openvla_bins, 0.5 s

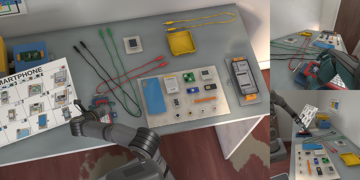R -138 58 1840, -18 -25 95, 98 -17 14, 34, tips 13 7 92, 13 71 94, 5 37 62. Camera 1753, 6 -42 -90

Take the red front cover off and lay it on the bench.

127 127 134 128 127 129 101 128 130 127 128 125 127 128 128 128
